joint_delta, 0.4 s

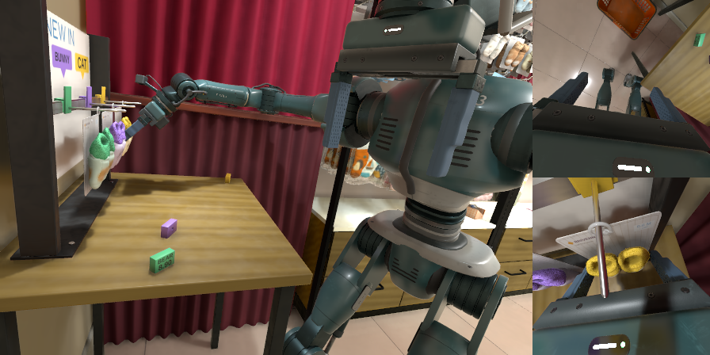R joints 94 90 -94 91 -109 50 29, 508 -598 161, 65 -23 -72, -35 -94 -1, 97. L joints 115 28 -90 98 114 -99 72, 417 81 274, 0 0 -100, 0 -100 0, 110. Torso joints 334. Base. Camera 688 231 304, -62 -74 -26, -78 61 14

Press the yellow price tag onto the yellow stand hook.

R499514502520494503507507 L500500500501500500501500 B500500500
